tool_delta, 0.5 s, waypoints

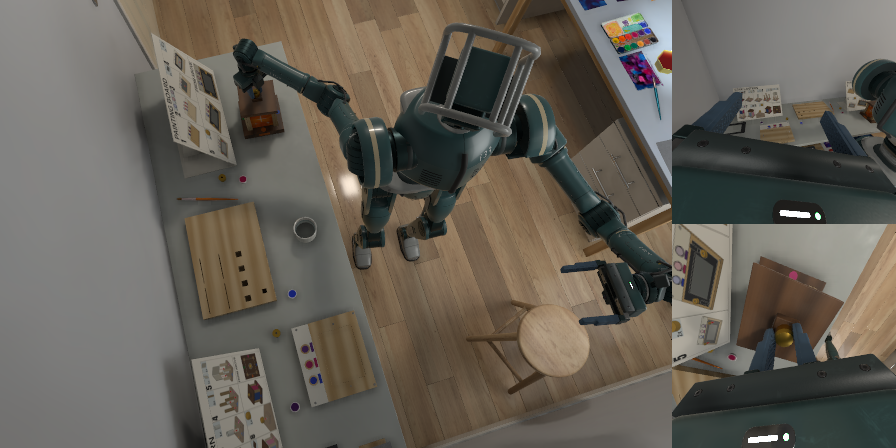R -241 1392 918, 0 100 0, 71 0 70, 25. L 548 994 161, -99 7 -9, -7 24 97, 110. Base. Camera 1571, 2 95 30, 100 -3 0

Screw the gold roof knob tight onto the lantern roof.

R500499501500500638495 L500500500 B500500500
